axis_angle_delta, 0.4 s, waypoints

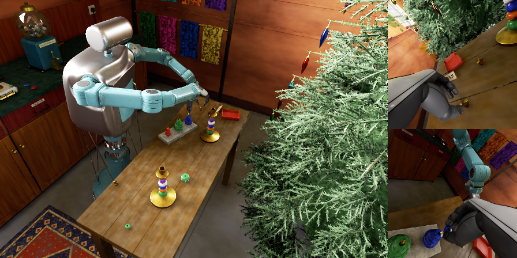R 472 128 141, 0 0 -100, -18 98 0, 12, tips 15 33 125, 24 59 126, 6 60 125. L 514 343 55, 0 0 -100, -99 -16 0, 25, tips 15 -27 124, 24 -66 126, 6 -67 125. Base. Camera 704 -1074 1010, -12 76 -64, 98 21 6

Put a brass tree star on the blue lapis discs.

right position: -0.1 -0.1 -1.8; rotation: -0.10 -0.05 0.99 0.6; gripper: 0.0; thumb: 0.0 0.4 -0.1; index: -0.1 -0.3 -0.1; middle: 0.0 -0.2 -0.1
left position: 0.0 -0.4 -2.9; rotation: 0.05 0.35 -0.94 1.2; gripper: 1.3; thumb: 0.0 -0.5 0.0; index: 0.0 0.9 0.0; middle: 0.0 0.7 0.0
base: 0.0 0.0 0.0
